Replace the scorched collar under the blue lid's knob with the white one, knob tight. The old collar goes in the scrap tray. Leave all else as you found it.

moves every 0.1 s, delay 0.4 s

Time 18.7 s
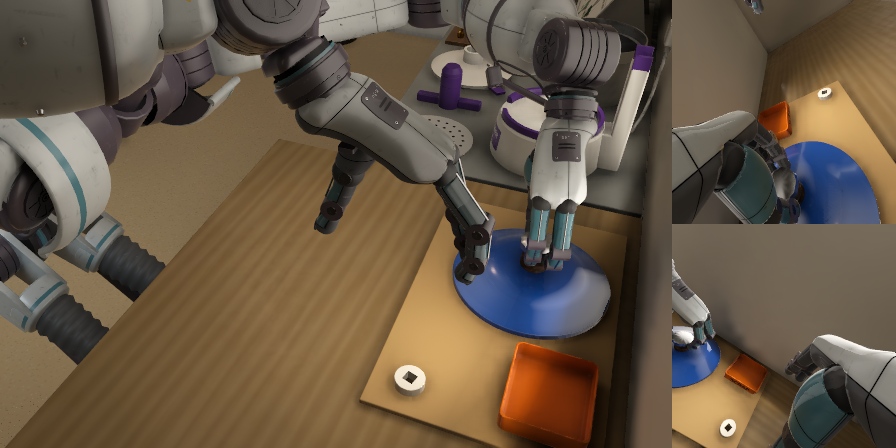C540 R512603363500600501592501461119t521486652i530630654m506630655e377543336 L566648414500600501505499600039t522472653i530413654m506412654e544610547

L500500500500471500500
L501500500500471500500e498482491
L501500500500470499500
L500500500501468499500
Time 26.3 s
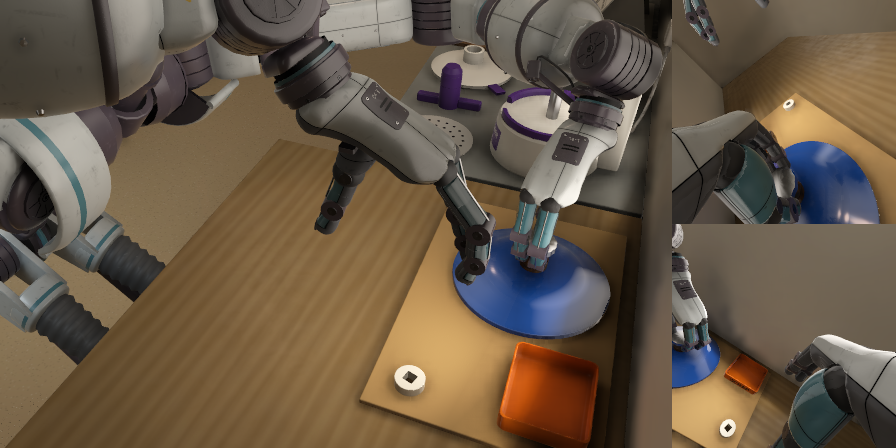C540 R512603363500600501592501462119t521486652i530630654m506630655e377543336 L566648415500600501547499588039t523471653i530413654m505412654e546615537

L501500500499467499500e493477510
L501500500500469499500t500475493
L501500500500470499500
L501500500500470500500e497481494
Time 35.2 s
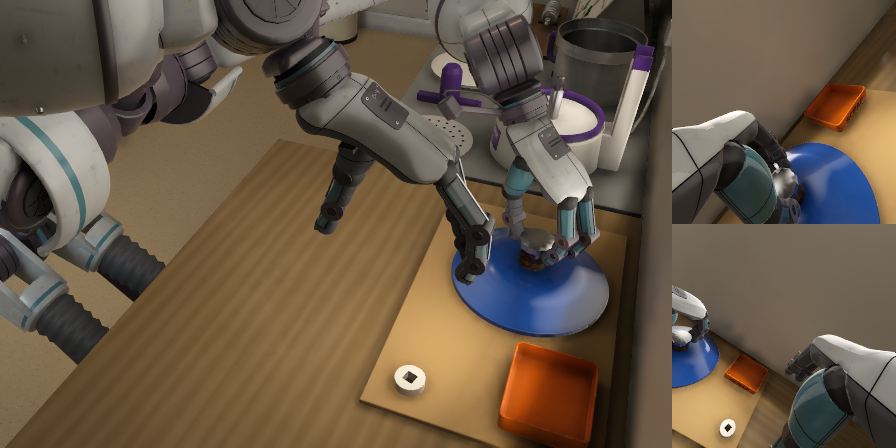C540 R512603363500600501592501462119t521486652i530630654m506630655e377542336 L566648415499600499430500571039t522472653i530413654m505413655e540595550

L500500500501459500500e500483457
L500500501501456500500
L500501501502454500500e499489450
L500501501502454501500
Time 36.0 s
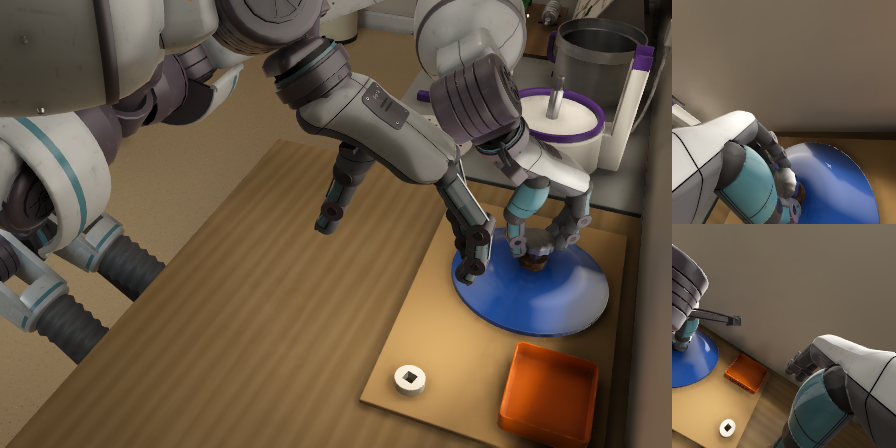C540 R512603363500600501592501461119t521486652i530630654m506630655e377543336 L567648414500600499408500462039t522472653i530413654m505413655e540582522

L499501501501459501500t500473493i499516496m501510497e488488467
L499501501500467501500
L499501500500481501500
Le498499495
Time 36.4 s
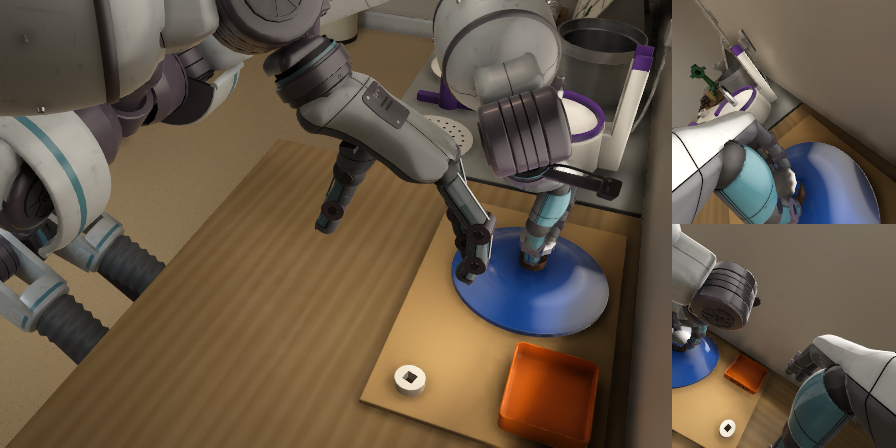C540 R512603363500600500592501461119t521486652i530630654m506630655e377543336 L567648415500600499454500411039t522472653i530413654m505413655e536576503

hold
hold
Lt500480495i499512497m501508498
Lt500493499i500504499m500503499
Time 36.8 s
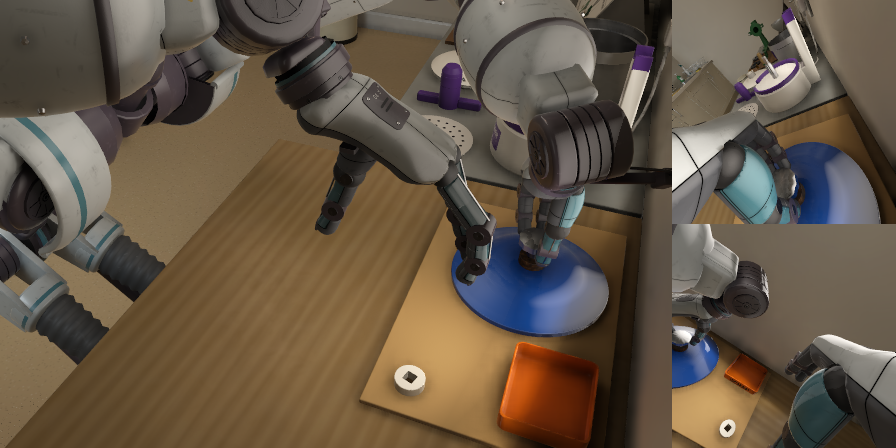C540 R512603364500600501592501462119t521486652i530630654m506630655e377543336 L567648415500600500493500400039t521472653i530414654m506413655e533574493

L499500499500502500500t500501500i500499500m500499500
L500500498500504500500
L501500498500509500500i500499500m500499500
L501500499499516500500t500501500
L500500499499525500500t500503500i500498500m500498500
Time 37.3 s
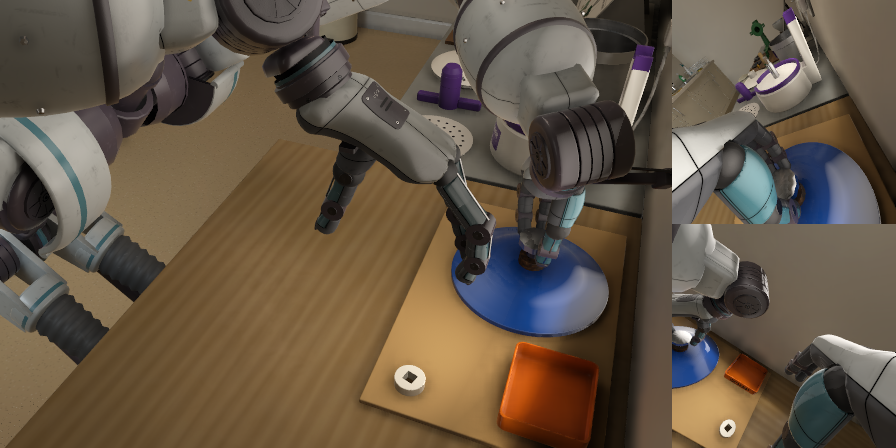C540 R512603364500600501592501462119t521486652i530630654m506630655e377543336 L567648415500600500493500400040t522474653i530413654m506413655e532573492

L499500499500532500500t500507500i500493500m500493500
L499500499500541500500i499492500m501492499e500490528
L499500499500548500500t500504500i499495500m500495499
L499499500500553500500t500501500m500499500e507503550
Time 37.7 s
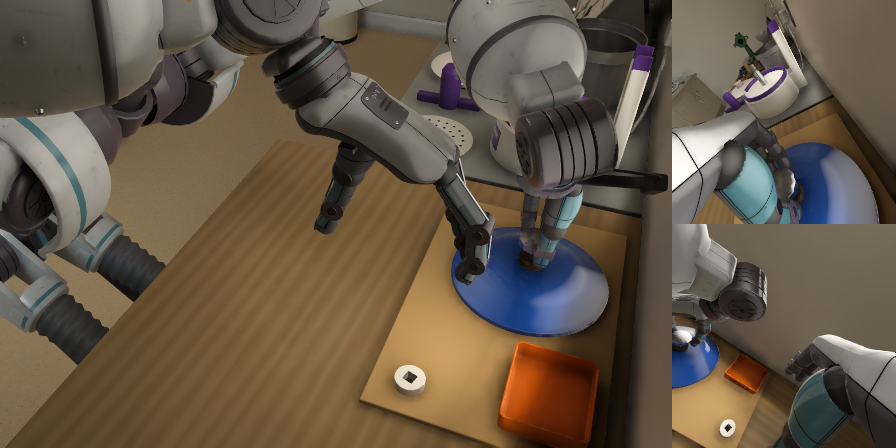C540 R512603363500600501592501462119t521486652i530630654m506630655e377543336 L567648415500600500475500403044t522474653i531411654m505410655e532573494

L499500500499555500500i500501500m500501500e516526560
L499500501498554500500t500499500e520544564
L500501502498553500500e515545563
L500500501499550500500
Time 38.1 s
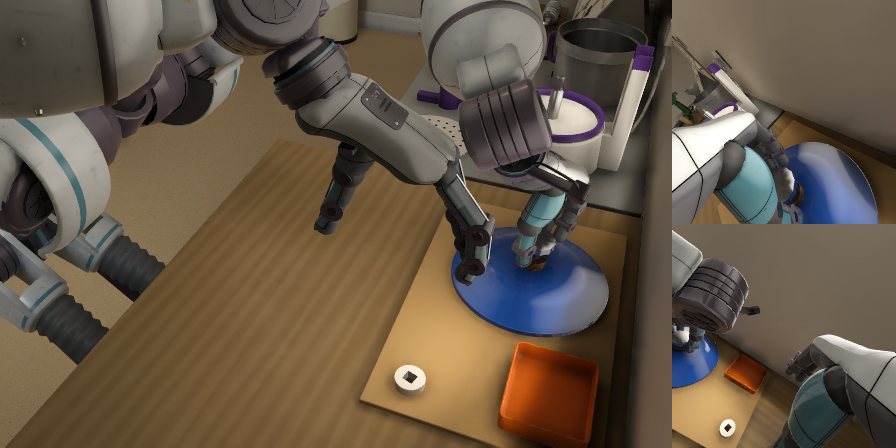C540 R512603363500600501592501462119t521486652i530630654m506630655e377543336 L567648414499600501421500438057t522480653i530404655m506403654e533569505

L499500501499548500500
L499499501498545501500e499522541
L500500502498541501500
L501500501498539501500
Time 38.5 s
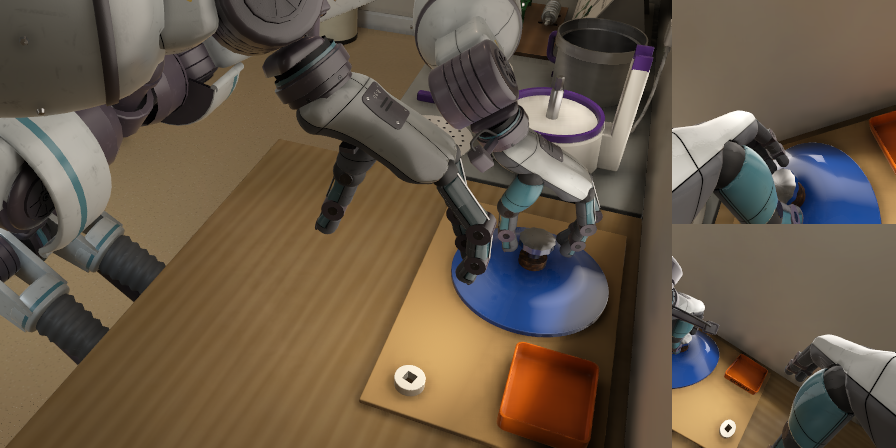C540 R512603364500600501592501462119t521486652i530630654m506630655e377543336 L567648414500600501401500514055t522480653i530404655m506404654e540583530

L501501501499538501500e501522518
L501501501499537501500
L500500501499536501500
L501501501499536501500
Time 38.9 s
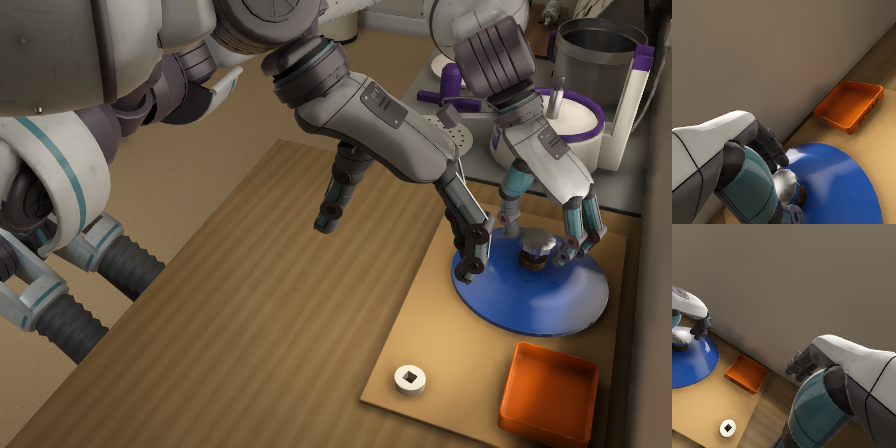C540 R512603364500600501592500462119t521486652i530630654m506630655e377543336 L566647414501600501425500566055t522480653i530405655m506404654e540593547

L501500501500537501500e507521489
L501501501500538502500
L501500500500541502500
L501501500501544501500e510518463
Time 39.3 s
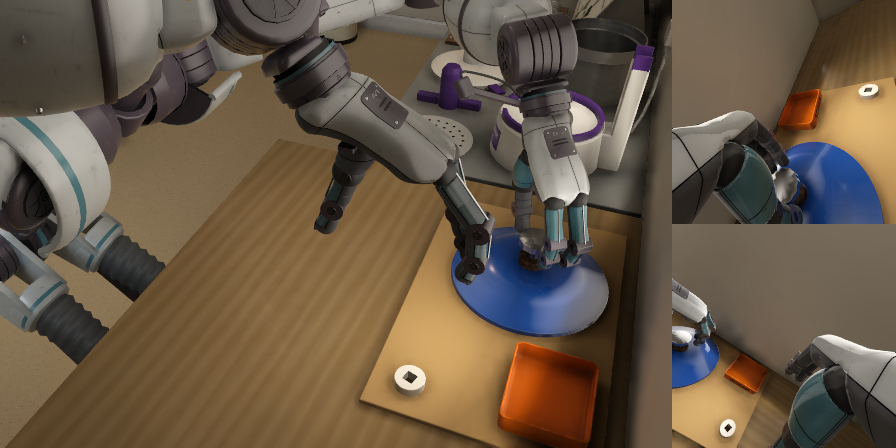C540 R512603364500600501592500462119t521486652i530630654m506630655e377543336 L566648415501600501479500598055t522480653i530405655m506404654e541602552

L500501500501545501500
L500500500501539501500e507507458
L500501500501522501500
L500500500501507501500
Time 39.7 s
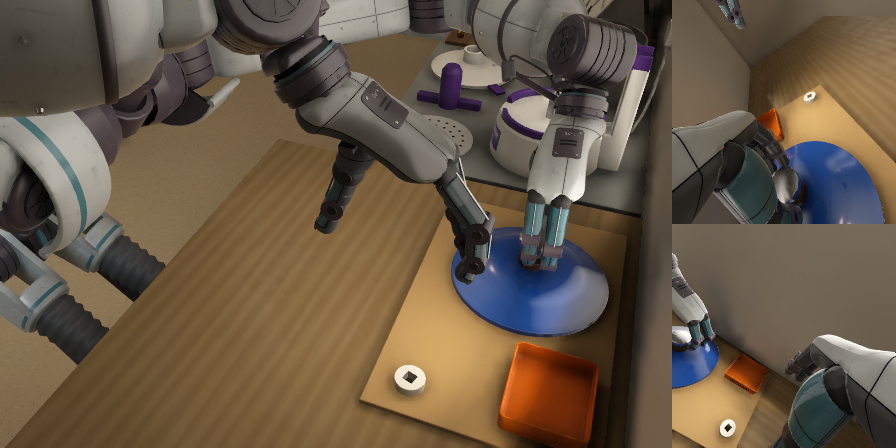C540 R512603364500600501592500461119t521486652i530630654m506630655e377543336 L566648415501600500537500593055t522480653i530405655m506404654e545612545

hold
hold
L499500501t500498500i500502500m500502500
L498501501t500495500i500505500m500505500
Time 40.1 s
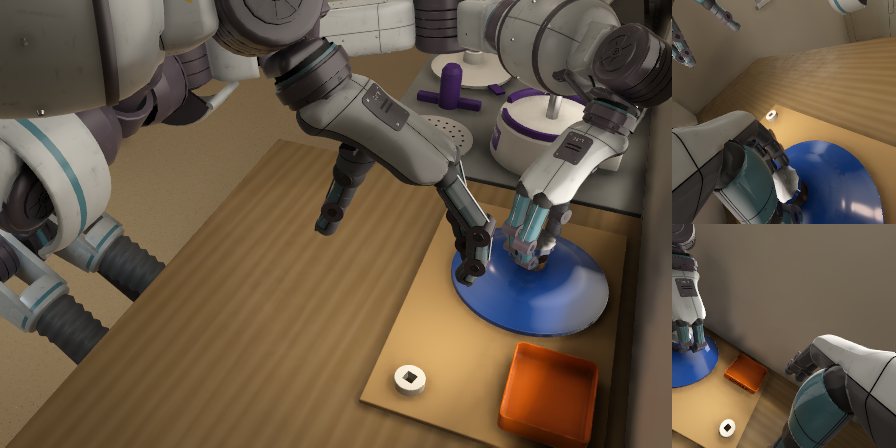C540 R512603363500600501592501461119t521486652i530630654m506630655e377543336 L566648415501600499574500567055t522480653i530405655m506404654e547616530

hold
L499500501t500496500i500505500m500505500
Lt500496500i500505500m500505500
Li500505500m500505500
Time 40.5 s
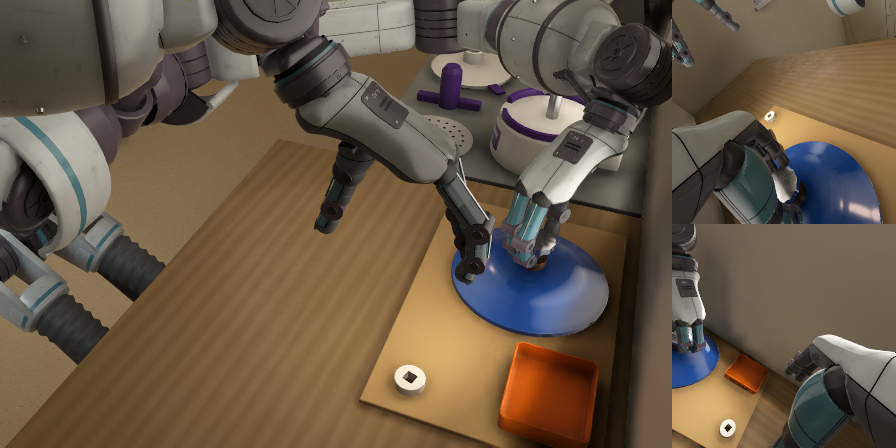C540 R512603363500600501592501462119t521486652i530630654m506630655e377543336 L566648416500600500574500567053t522479653i530406655m506405654e547616530

Lt499500500i500501500m500499500
Lt500491498i500505499m500502499
Lt501480496i500511497m500505498
Lt502473493i500517496m500509498
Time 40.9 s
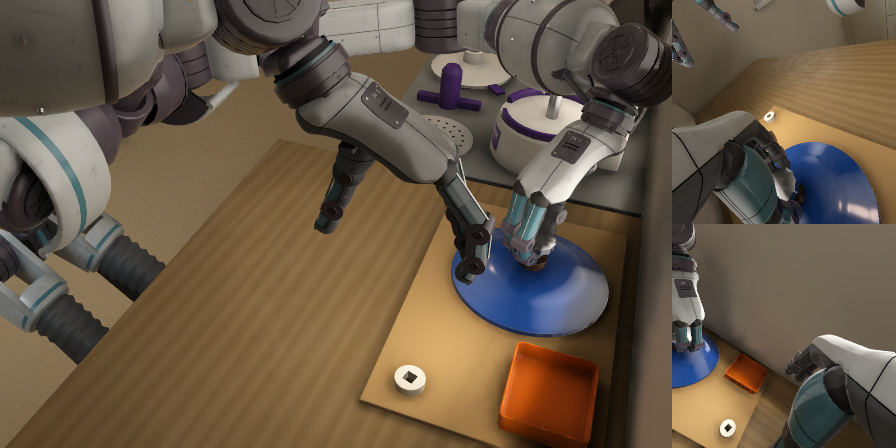C540 R512603363500600501592501461119t521486652i530630654m506630655e377543336 L565648416500600500574500567042t522474654i530412655m506411655e547616530

Lm500509498
Lt502474493i499518495m500510497
L500500500500498500500
L500500500500496500500
L500500500500489500500m501509498
L500500499500481500500e497494519
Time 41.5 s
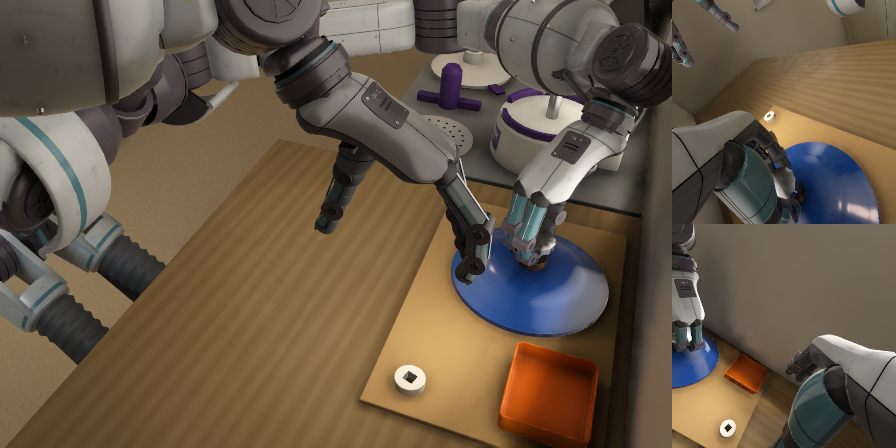C540 R512603364500600501592501462119t521486652i530630654m506630655e377543336 L566648416500600500574500567039t522472653i530413654m506412654e547616531

L500500499500473500500
L500500500500466500500
L500500500499461500500e491484535
L500500499499459500500
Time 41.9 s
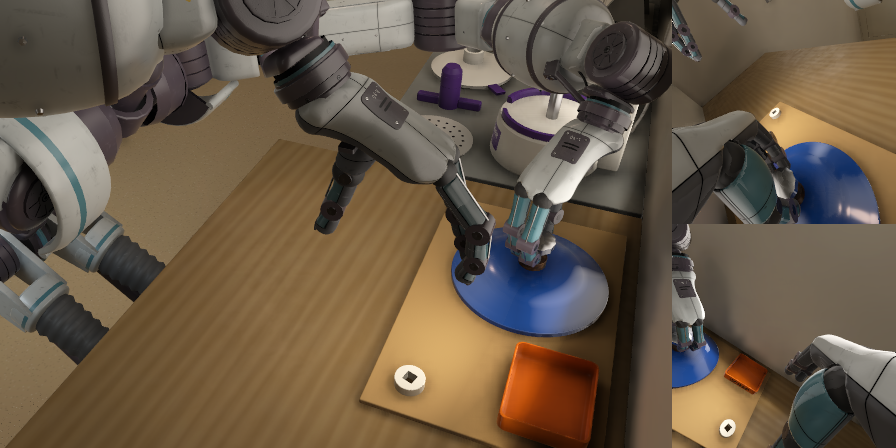C540 R512603363500600501592501462119t521486652i530630654m506630655e377543336 L565648416500600500565500576039t522472653i530413654m506412654e547616533

L500500500499461500500
L501500500499465500500e492476515
L501500500500467499500
L501500500500468499500
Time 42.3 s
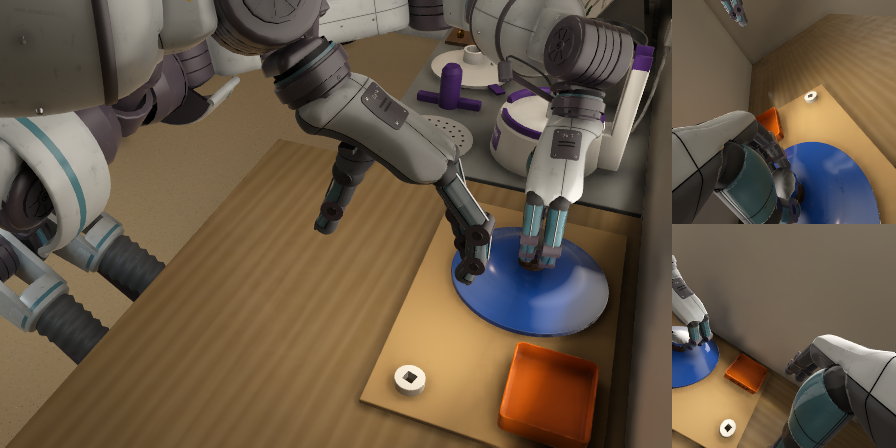C540 R512603363500600501592501462119t521486652i530630654m506630655e377543336 L565648415500600501519499598039t522472653i530413654m506412654e544611545

L501500500500470500500
L501500500500471500500
L501500500500471499500e498482490
L501500500500470499500
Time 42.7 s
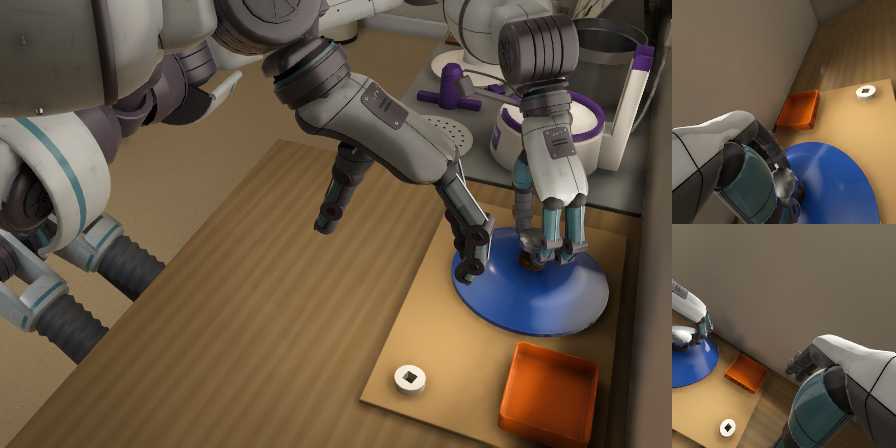C540 R512603363500600501592501461119t521486652i530630654m506630655e377543336 L565648415500600501467499594039t522472653i530413654m506412654e541601552

L501500500500468500500e499481482
L501500500501467500500
L501500500501464500500
L501500501501461500500e500481464
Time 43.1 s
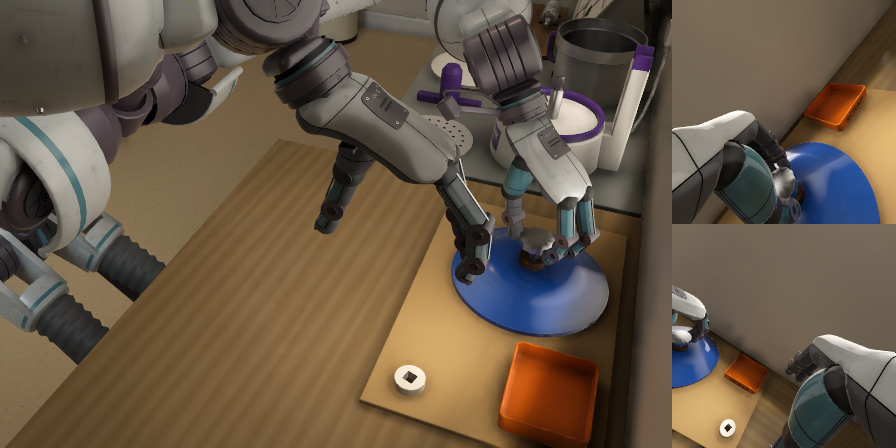C540 R512603363500600501592501462119t521486652i530630654m506630655e377543336 L565648415500600500430500571039t522472653i530413654m506412654e540594550

L501500501501459500500
L500500501501457500500e500487454
L500501500500455500500e499490452
L500501500501454500500
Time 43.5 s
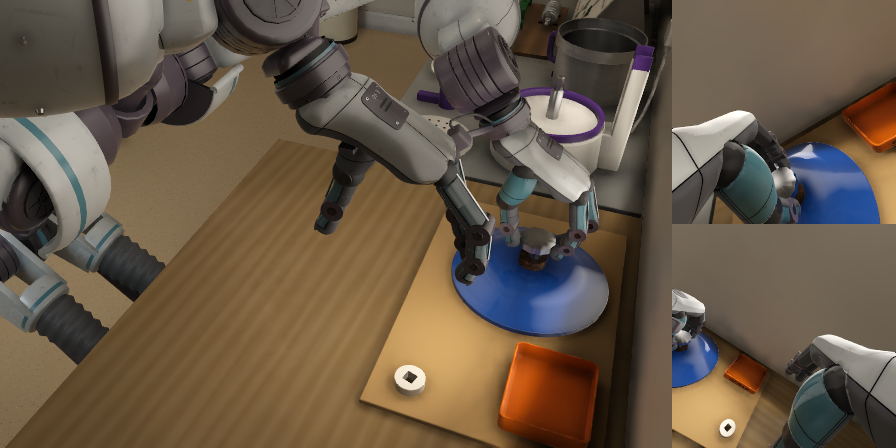C540 R512603363500600501592501461119t521486652i530630654m506630655e377543336 L566648414499600500404499527039t522472653i530413654m506412654e540587540

L500501500501453500500e499500453
L500501500501453501500e494493455
L499501500501454501500e487481456
L499501500501455501500e483476458
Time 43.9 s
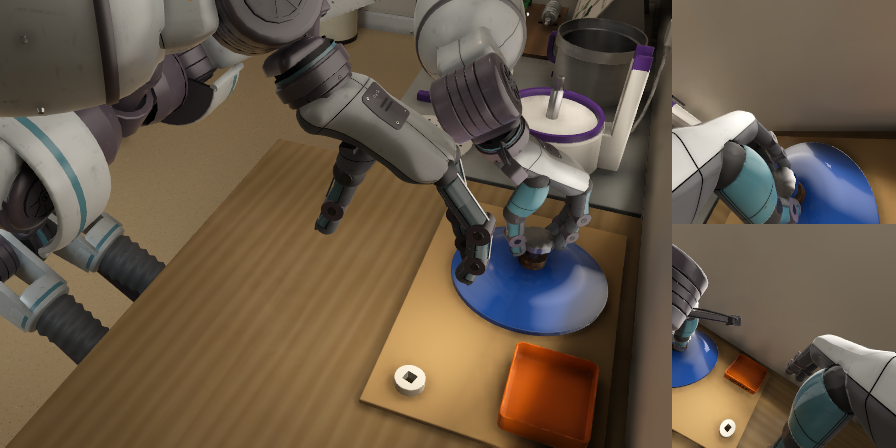C540 R512603363500600501592501462119t521486652i530630654m506630655e377543336 L566648415500600499408499462039t522472653i530413654m506412654e539581522

L499501500500459501500e485481466
L499501500500467500500
L499501500500481500500
hold
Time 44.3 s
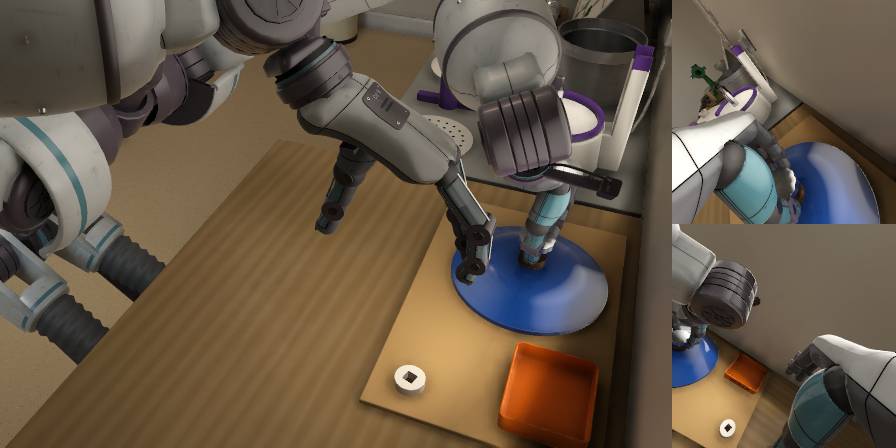C540 R512603364500600501592501462119t521486652i530630654m506630655e377543336 L567648415500600500454500411039t522472653i530413654m506412654e536577503

hold
Lt501480495i500513497m500507498
Lt500493499i500505499m500502499
L500500499500502501500t500501500i500499500m500499500
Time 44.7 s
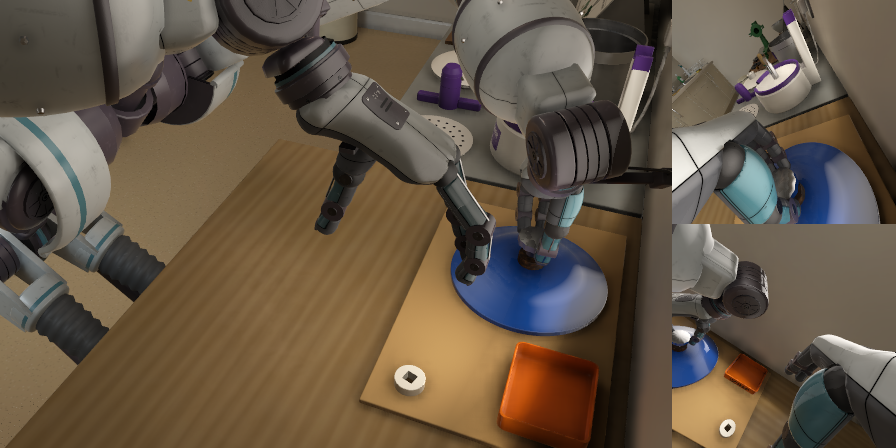C540 R512603363500600501592501462119t521486652i530630654m506630655e377543336 L567648416501600500493500400039t522472653i530413654m506412654e533573493

L501500499499504501500
L501500499499509500500i500499500m500499500
L500500499500515500500t500501500m500499500
L500500499500524500500t500503500i500498500m500497500e498491512
L500500499500532500500t499507500i500493500m500493500
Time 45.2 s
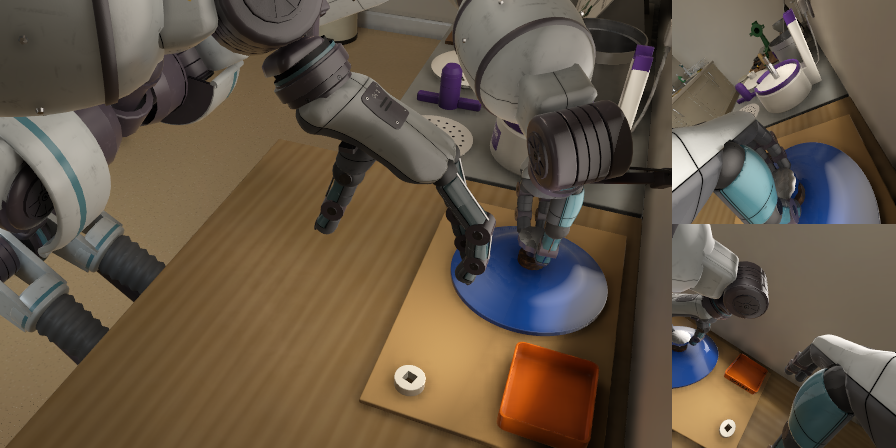C540 R512603363500600501592501462119t521486652i530630654m506630655e377543336 L567648416500600500492500400040t522473653i530413654m506412654e533574493

L500500500500541500500e499489529
L499500500499548500500t499504500i500496500m500497500
L498500500499553500500t500501500e507503551
L498499500499555500500e516525560
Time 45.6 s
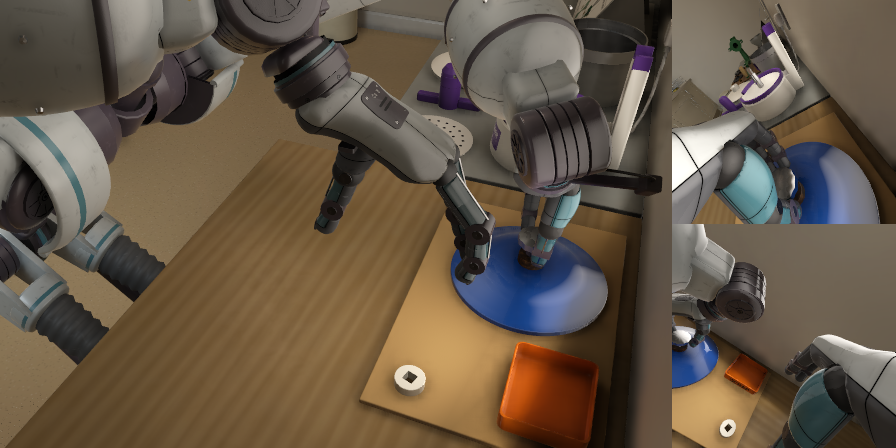C540 R512603363500600501592501462119t521486652i530630654m506630655e377543336 L567648415499600500469500405044t522474653i530410654m505409655e532572496

L499500500499554500500e522548565
L500501501498553500500
L501501502498551500500
L499499501498548500500
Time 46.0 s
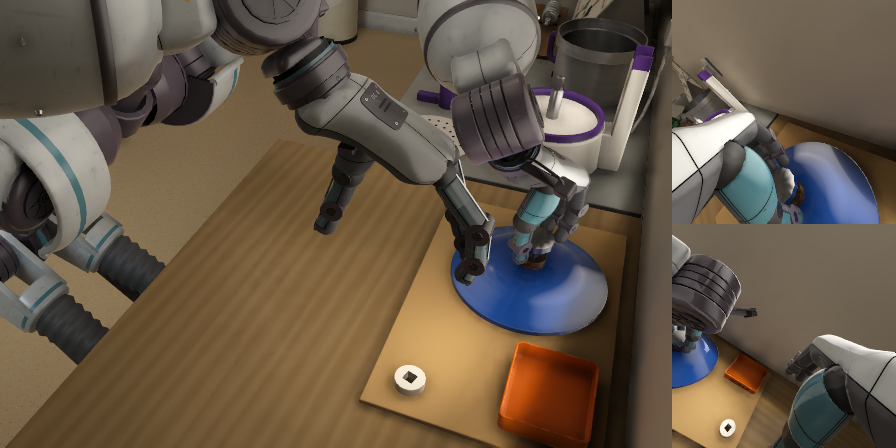C540 R512603363500600501592501462119t521486652i530630654m506630655e377543336 L567648415499600501416500446056t521480653i530404654m505404655e534570511

L499499501498544500500e499523541
L499500501499541501500
L500500501499539501500
L501501501499538501500e501522518
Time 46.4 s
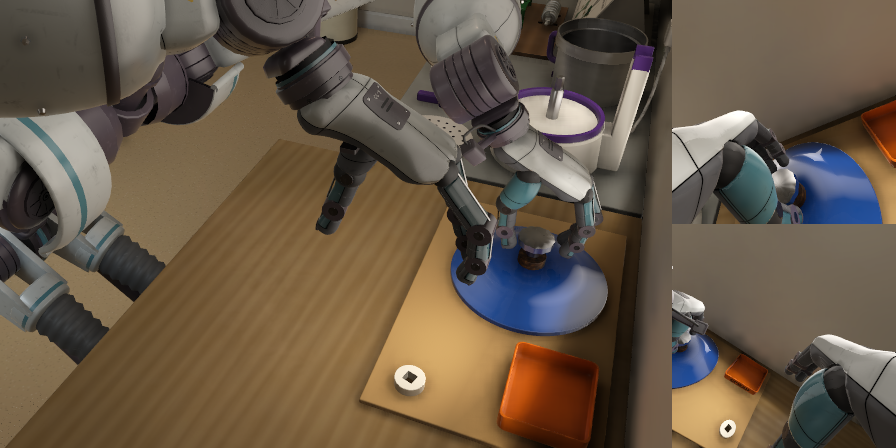C540 R512603364500600501592501462119t521486652i530630654m506630655e377543336 L567648415500600502403499523056t521480653i530404654m505404655e540585536

L501500501499537501500
L501499501499536502500
L501501501499536502500e506524497
L501501501499537501500
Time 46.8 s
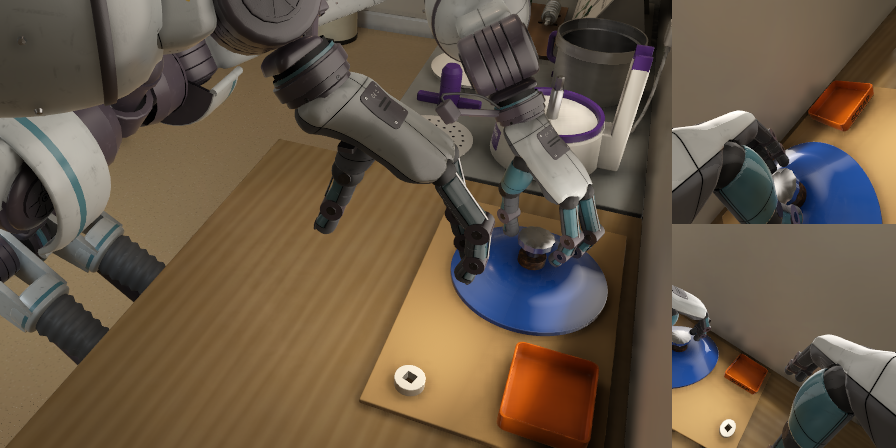C540 R512603364500600501592500461119t521486652i530630654m506630655e377543336 L566648415501600502430499571056t521480653i530404654m505404655e540595550

L501501501500539501500
L501500500500541502500e509520474
L500501500500543502500
L500500500501545501500
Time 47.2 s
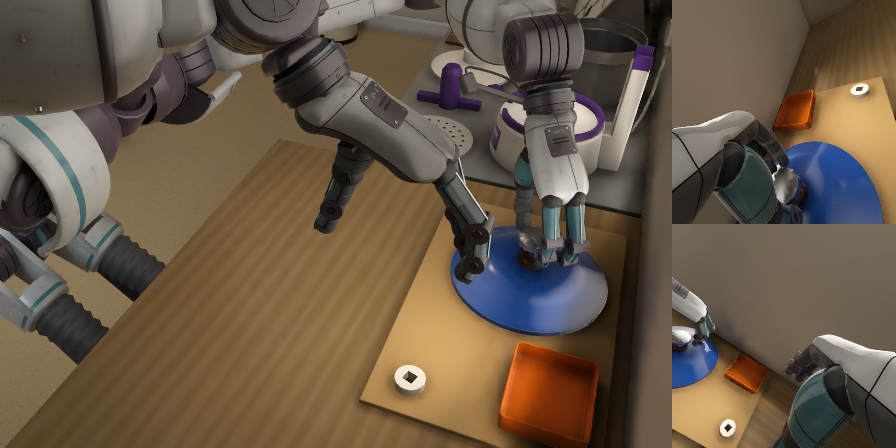C540 R512603364500600501592500462119t521486652i530630654m506630655e377543336 L566648415501600501485499599056t521480653i530404654m505404655e542604551

L500501500501539501500e508508457
L500500499501522501500
L500500500501507501500
hold
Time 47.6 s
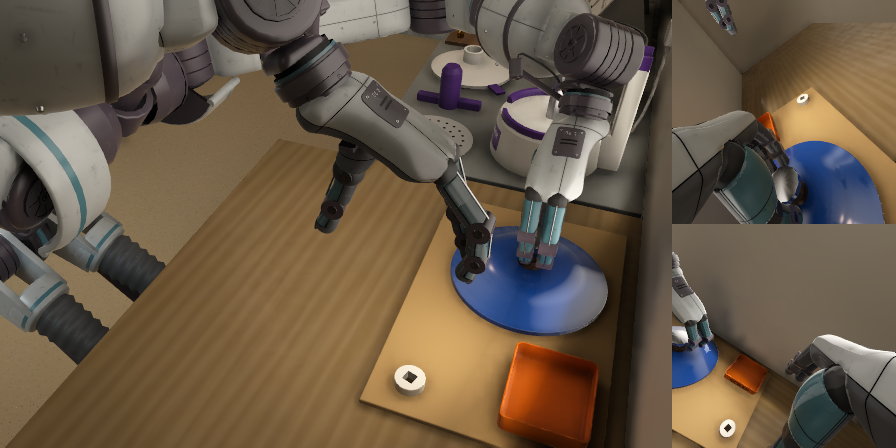C540 R512603364500600500592500462119t521486652i530630654m506630655e377542336 L566647416501600499545500589056t521480653i530404654m505404655e545613541

hold
hold
hold
hold
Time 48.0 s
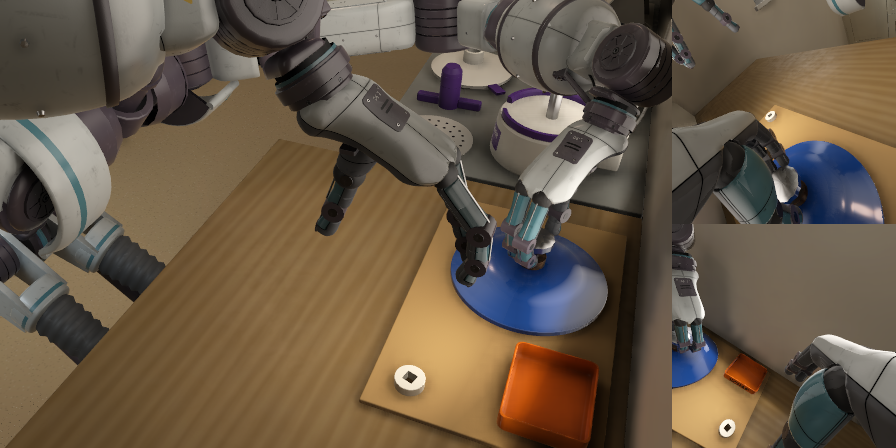C540 R512603363500600501592501461119t521486652i530630654m506630655e377543336 L566648416500600500574500567056t521480653i530404654m505404655e547615531

L500500500
hold
hold
L499501500t500497500i500502500m500503500
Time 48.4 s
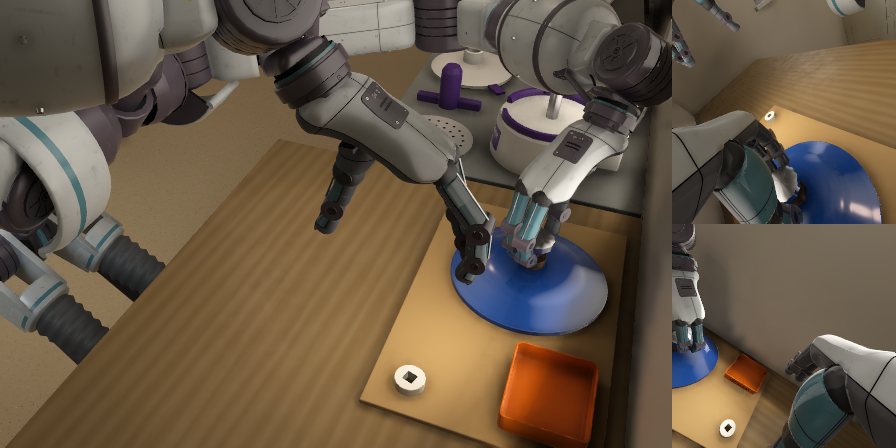C540 R512603364500600501592501462119t521486652i530630654m506630655e377543336 L566648416500600500574500567056t521480653i530404654m505404655e547615530

L498501501t500495500i500505500m500505500
L499501501t500495500m500505500
Lt500496500i500505500m500505500
Lt500496500i500505500m500505500
Lt500496500i500505500m500505500
Lt500501500i499500500m500505500
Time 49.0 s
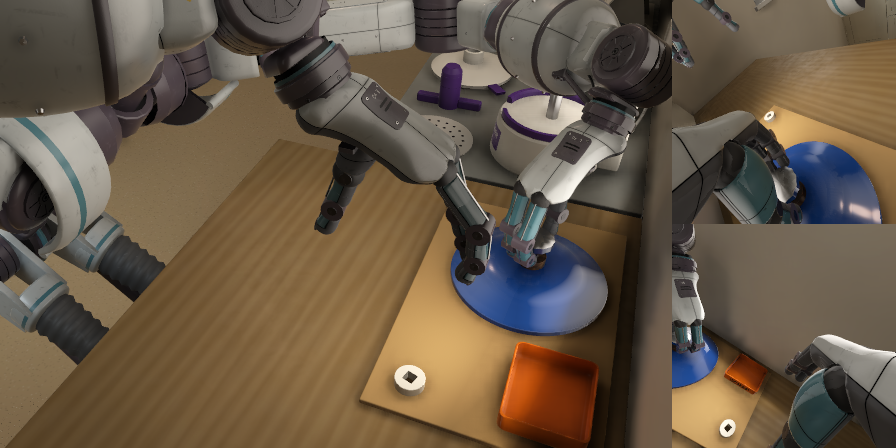C540 R512603363500600501592501462119t521486652i530630654m506630655e377543336 L566648416500600500574500567049t522477653i530407655m506408655e547615531

Lt500495499i500503499m500501499
Lt501484497i500509498m500504498
Lt502474494i500516496m501507497
Lt502474493i499517496m501508497
Lt502474493i499518496m501510497
L500499500500499500500
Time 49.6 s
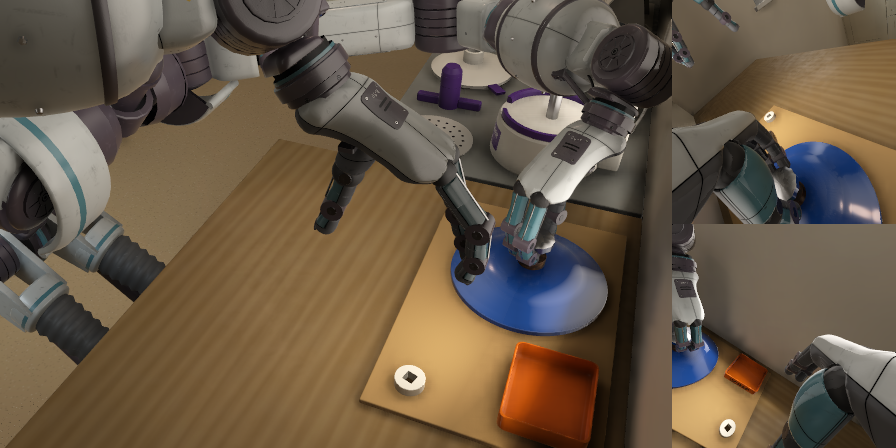C540 R512603363500600501592501461119t521486652i530630654m506630655e377543336 L566648416500600500574500567042t522474653i530412654m505413655e547616531

L500499500500496500500
L499500500500489500500
L499500500500481500500e497495520
L499499500500472500500
L500499499500465500500
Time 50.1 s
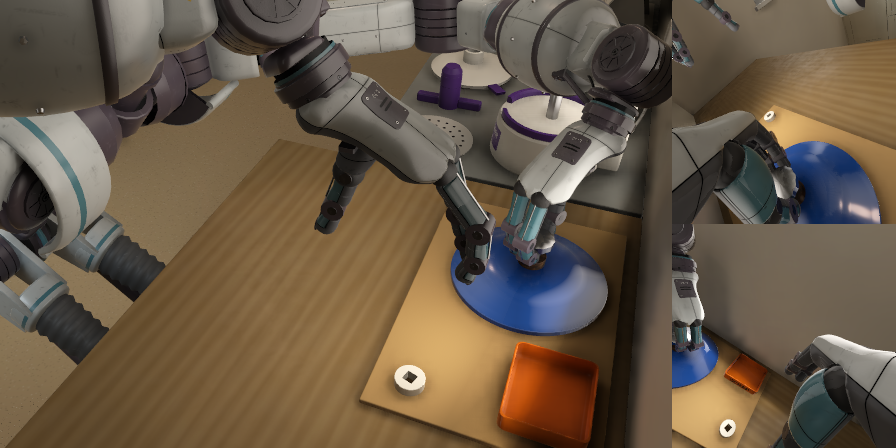C540 R512603363500600501592501462119t521486652i530630654m506630655e377543336 L566648416500600500574500568039t522472653i530413654m506413654e547616531

L500500499499461500500e491484534
L500499499499460499500
L500499499499462499500
L500499499499464500500e492477517
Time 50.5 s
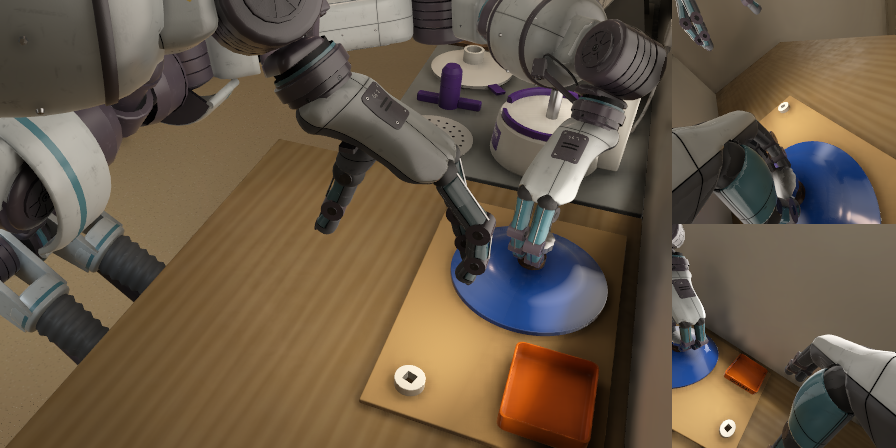C540 R512603363500600501592501462119t521486652i530630654m506630655e377543336 L566648416500600501553499585039t521472653i530413654m506413654e546614538

L500499499499467500500
L500499499499469499500
L500500499500471499500
L500500499500471500500e497481494
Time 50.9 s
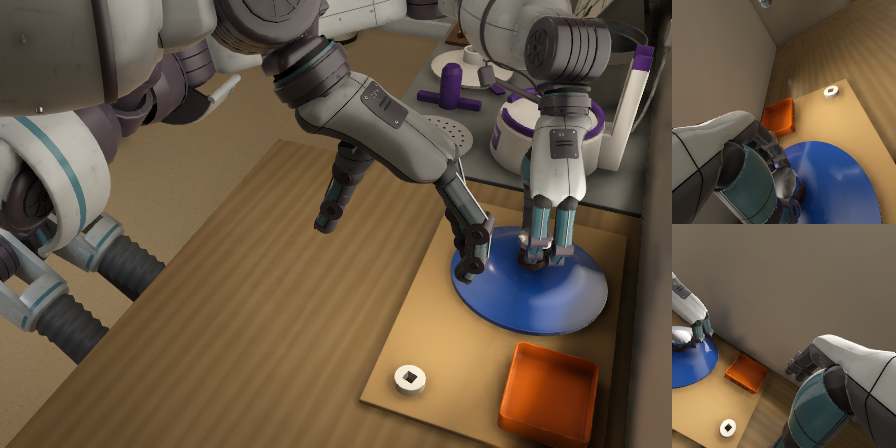C540 R512603364500600501592501462119t521486652i530630654m506630655e377543336 L565648416500600501497499600039t522472653i530413654m506414654e542606550

L500500499500471500500
L500500499500470499500e498480486
L501500499500468500500
L500500499500466500500
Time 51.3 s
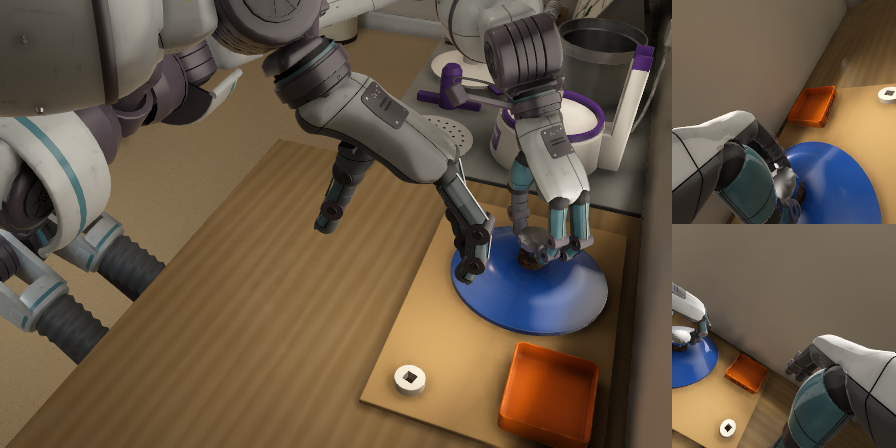C540 R512603364500600501592501462119t521486652i530630654m506630655e377543336 L565648415500600500452499588039t522472653i530413654m506414654e540597552

L501500499501464500500e501482468
L501500499501462500500e504491462
L501500499501459500500e506499458
L501500499501456500500
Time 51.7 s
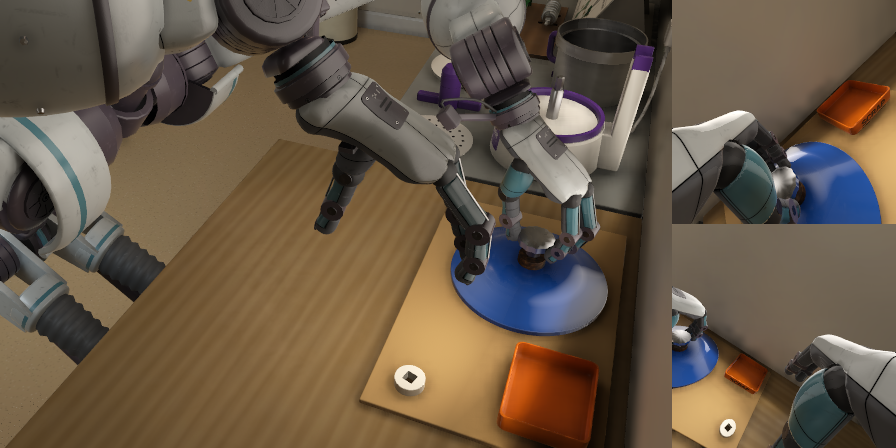C540 R512603364500600501592501461119t521486652i530630654m506630655e377543336 L566648415499600500418500557039t521472653i530413654m506413654e539590547

L501500499501454500500t504473493e499488449
L501500499502454500500e496486449
L501500499502453501500e496491451
L501501500501453501500e491484453
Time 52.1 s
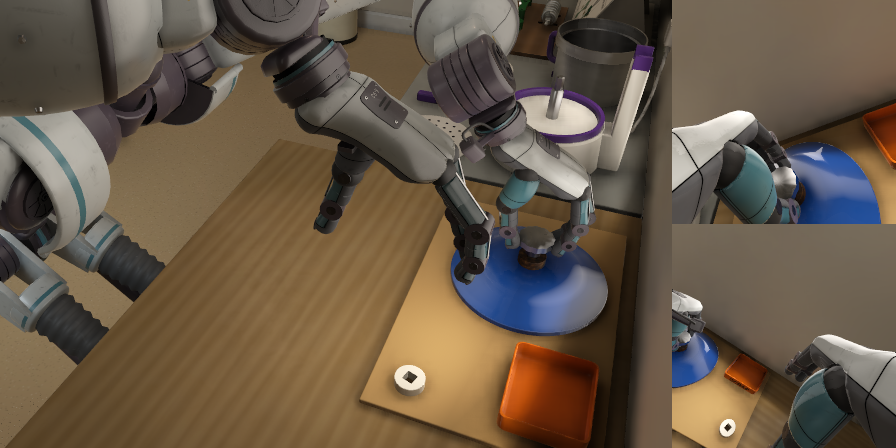C540 R512603364500600501592501461119t521486652i530630654m506630655e377543336 L566648415499600499400499504039t521473653i530413654m506414654e541586533

L500501500501453501500e484474454
L500501500501454501500e482474456
L501501500501459501500e485482464
L501500500501466501500
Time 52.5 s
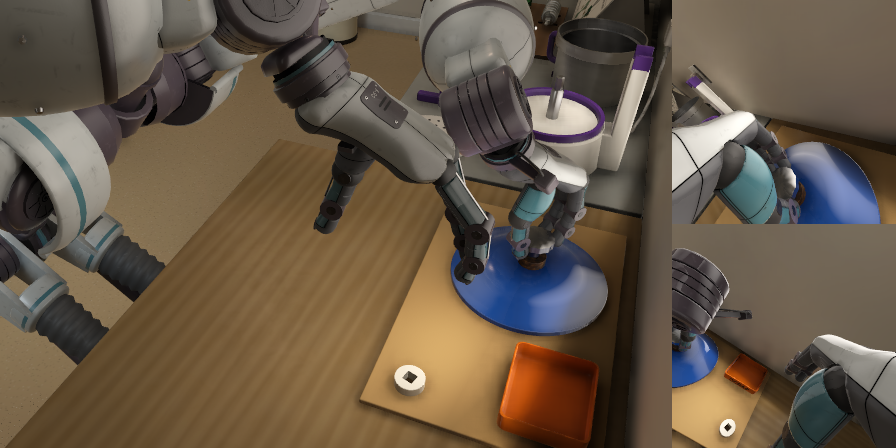C540 R512603364500600501592501461119t521486652i530630654m506630655e377543336 L566648415500600499415499447039t521473653i530414654m506414654e540582513

L500500499501480501500
hold
hold
hold
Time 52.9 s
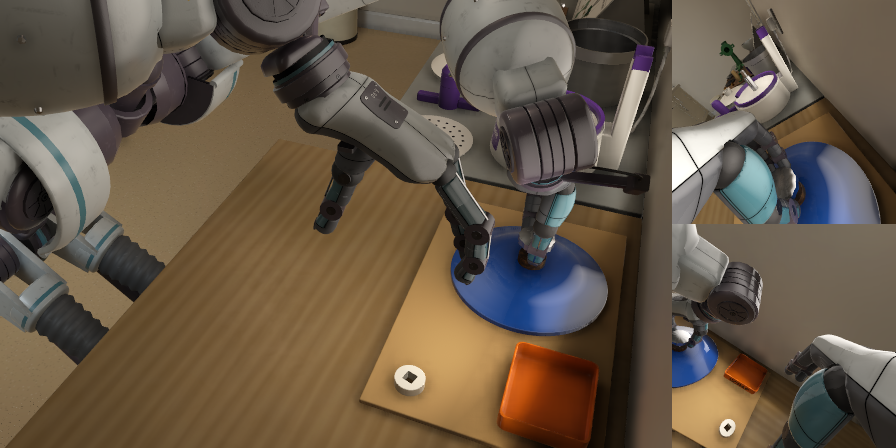C540 R512603363500600501592500461119t521486652i530630654m506630655e377543336 L567648416501600499475499403039t521473653i530414654m506414654e533572496

Lt504479495i499512497m500506498
Lt501493499i500504499m500502499
L501500499499501501500t500501500i500499500m500499500
L502500498499503501500
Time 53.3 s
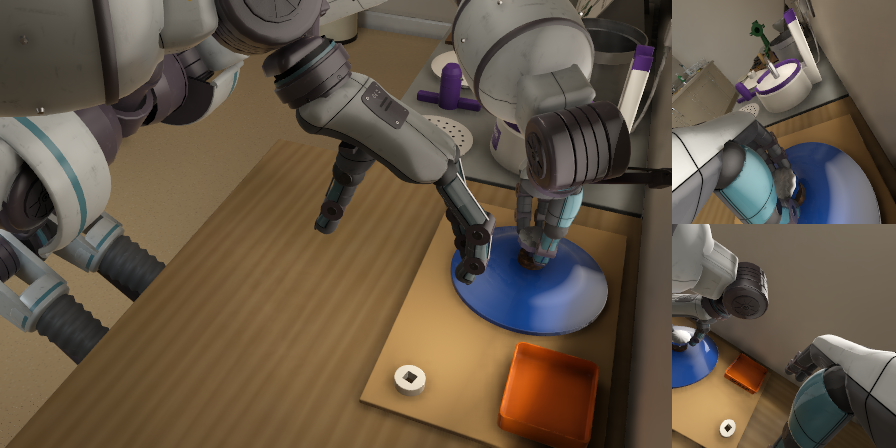C540 R512603364500600501592501462119t521486652i530630654m506630655e377543336 L567648416501600500492500400039t521473653i530414654m506414654e533573493

L502500498500509501500t500501500
L501500498500516501500t500501500i500499500m501500500e499495505
L500500499500524500500t500503500i500497500m501498500
L499500499500532500500t500506500i500493500m500494500e498489519
L499500499500541500500t501505500m500493499
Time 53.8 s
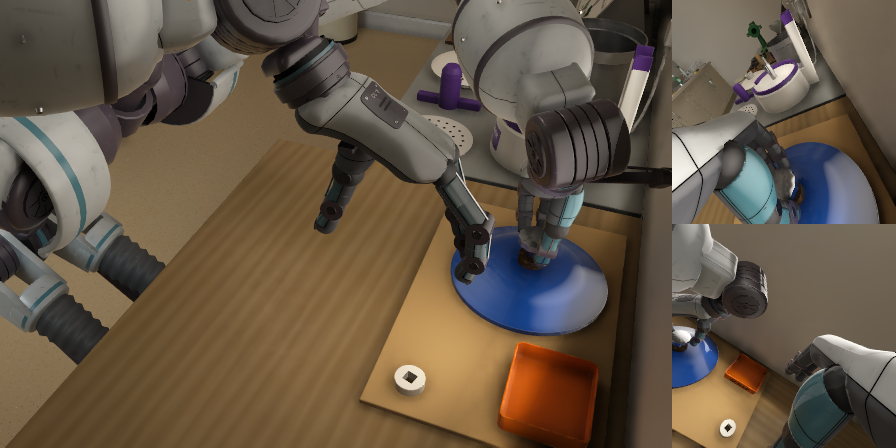C540 R512603364500600501592501462119t521486652i530630654m506630655e377543336 L567648415500600500489500401043t521474653i530412655m505411654e533573493

L499500499500549500500m500495500e501491539
L498500500499553500500e507503551
L498499501499554500500e518530561
L499500501499554500500m500501500e523551564
